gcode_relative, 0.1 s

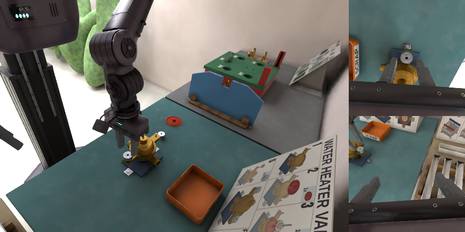R 385 -270 194, 74 30 -60, 42 -91 5, 110. L 493 -12 115, 0 0 -100, -99 -11 0, 38. Base. Camera 799 -279 548, -42 68 -61, 80 59 11

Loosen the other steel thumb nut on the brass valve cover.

T2 G91 G1 X0.1 Y-0.1 Z-5.3 A0.1 B0.1 C-4.0 S38.1
